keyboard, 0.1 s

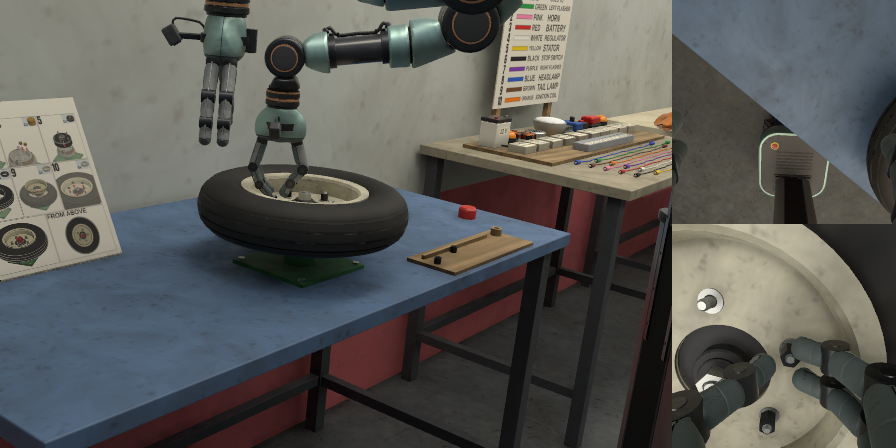R -73 380 1561, 0 100 0, -100 0 4, 10, tips 0 -14 145, 12 13 146, -12 13 146. L -139 213 1212, 0 100 0, -1 0 100, 126, tips 0 75 145, 12 -74 147, -12 -74 147. Base. Camera 528, 2 27 96, 100 -9 0

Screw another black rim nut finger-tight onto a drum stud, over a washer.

R> w1 q12
